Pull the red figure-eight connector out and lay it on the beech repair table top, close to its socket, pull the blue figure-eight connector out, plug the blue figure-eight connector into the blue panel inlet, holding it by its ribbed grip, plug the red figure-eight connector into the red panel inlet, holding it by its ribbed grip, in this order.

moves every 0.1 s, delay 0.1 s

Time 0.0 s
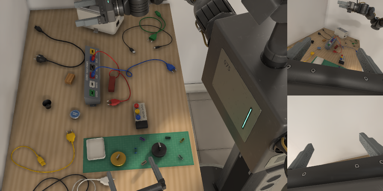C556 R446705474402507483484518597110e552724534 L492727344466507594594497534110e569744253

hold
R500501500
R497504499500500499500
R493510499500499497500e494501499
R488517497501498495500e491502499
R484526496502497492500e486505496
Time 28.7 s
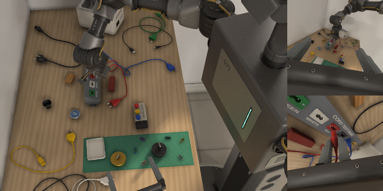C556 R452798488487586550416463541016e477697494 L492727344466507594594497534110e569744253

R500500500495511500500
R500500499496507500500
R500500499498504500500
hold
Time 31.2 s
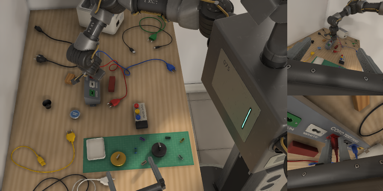C556 R448805488492588548420466549016e477702492 L492727344466507594594497534110e569744253

R501497499500501500518
hold
hold
hold
hold
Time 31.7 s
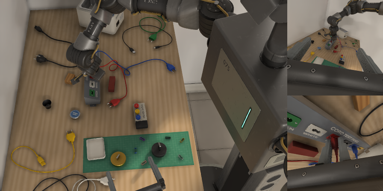C556 R448805488493588548420466549016e477702491 L492727344466507594594497534110e569744253

R501497499500500500500
R501500500
hold
R500501501499501500500
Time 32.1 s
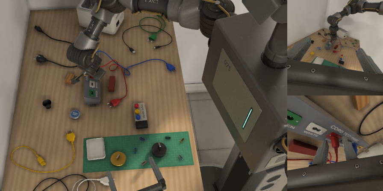C556 R449804488492588548420466549034e477701492 L493727344466507594594497534110e569744254

R500500500497503502500
R500500499493506504500
R500500499490509505500
R500500500487511506500
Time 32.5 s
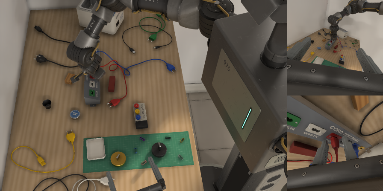C556 R449804488492590543424467555034e479700496 L492727344466507594594497534110e569744254

R500501500486512507500e516494526
R500501500486512507500
R500500499486512508500
R500499500486513508500
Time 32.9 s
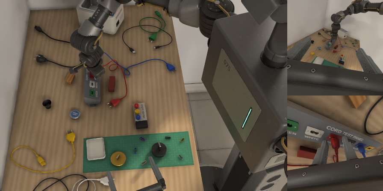C556 R448805488489596527437472572034e486698506 L492727344466507594594497534110e569744253

R500500500486513508500
R500500500487513508500
R500500500487513509500
R500500500488513509500
